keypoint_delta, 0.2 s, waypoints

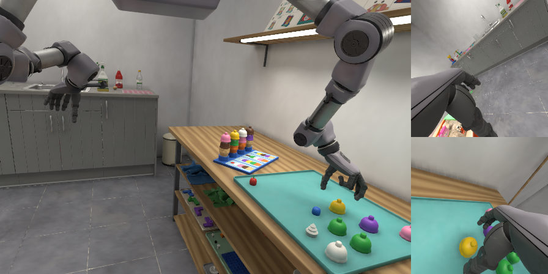R 472 354 743, 0 100 0, 88 0 -48, 83, tips 15 -3 124, 25 95 126, 5 96 126, -11 40 66, -27 38 59. L -499 203 912, -23 97 5, 75 21 -63, 96, tips 15 12 123, 26 -105 124, 5 -106 125, -16 -106 122, -40 -102 103. Base. Camera 1211, 2 27 96, 100 -8 0

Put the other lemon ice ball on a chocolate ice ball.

R502502495497500502504500496t500499500i500500500m500500500r500500500l500500500 L500500500 B500500500
